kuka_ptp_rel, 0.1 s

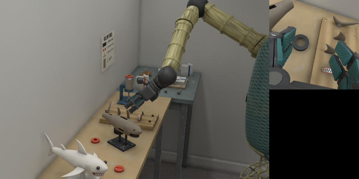R joints 117 15 56 120 51 63 112, 709 94 143, 69 9 -72, 14 -99 1, 76. Torso joints 654. Camera 117 1463 808, 36 -86 -37, -92 -40 3

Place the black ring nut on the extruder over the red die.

PTP_REL {A1 -1.39, A2 -1.37, A3 -0.15, A4 -1.11, A5 -0.90, A6 0.35, A7 0.82}
